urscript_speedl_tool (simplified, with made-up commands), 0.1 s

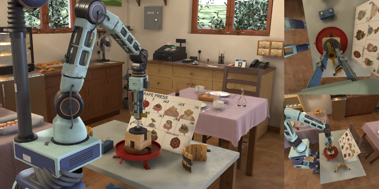R -13 432 1433, 0 100 0, 40 0 92, 31. Base. Camera 674, 0 23 97, 100 -1 0

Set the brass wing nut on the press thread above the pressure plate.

speedl(in_tool([0.005, -0.001, 0.014, -0.03, 0.03, -0.05]), a=5)
rq_move(222)
set_base([0.000, 0.000, 0.00])
